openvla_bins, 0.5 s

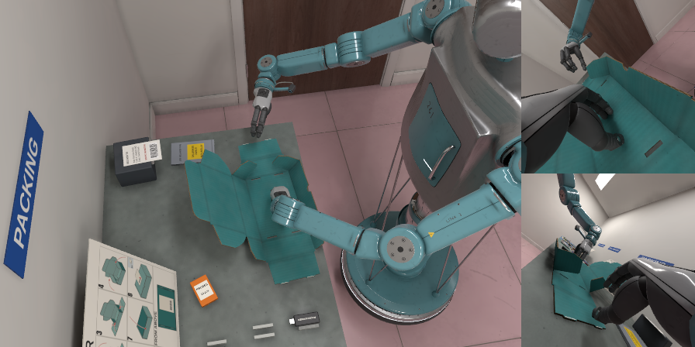R -6 -132 1466, -17 95 25, -17 22 -96, 43, tips 15 18 125, 21 76 125, 4 76 125. L 57 113 1353, -3 55 83, 18 82 -54, 42, tips 15 -18 124, 21 -75 125, 4 -75 125. Base. Camera 1211, -2 -55 -84

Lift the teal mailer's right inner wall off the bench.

127 130 131 129 128 129 114 128 128 128 128 128 128 128 128 128 128 128 128 128 128 128 114 128 128 128 128 128 128 128 128 128 128 128 128
